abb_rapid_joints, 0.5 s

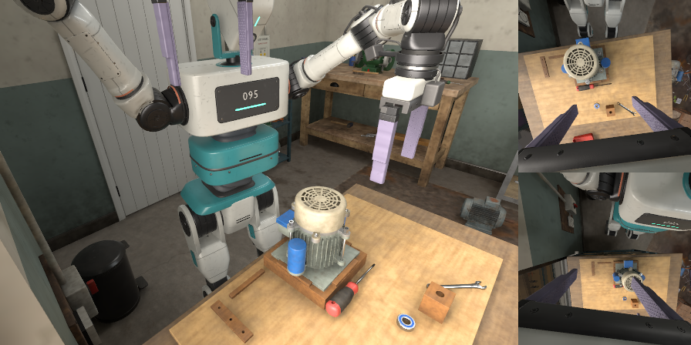R joints 164 32 -119 87 -31 110 -131, 322 -187 504, 0 0 -100, 0 100 0, 128. L joints 125 8 -115 56 129 -95 52, 542 78 331, 0 0 -100, -18 98 0, 128. Torso joints 390. Base. Camera 808 -420 597, -73 49 -49, 57 82 -2
T_ROB_R: MoveAbsJ [164.0,31.9,-119.5,87.3,-31.5,110.2,-130.6], vmax, fine, tool0;
T_ROB_R: g_MoveTo 128.0;
T_ROB_L: MoveAbsJ [124.6,7.7,-115.4,55.8,128.9,-94.8,52.0], vmax, fine, tool0;
T_ROB_L: g_MoveTo 128.0;
Set_torso [389.7];
Set_base [0.0,0.0,0.0];

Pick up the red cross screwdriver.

T_ROB_L: MoveAbsJ [116.7,24.5,-107.0,73.5,124.2,-79.9,13.6], vmax, fine, tool0;
T_ROB_L: g_MoveTo 92.2;
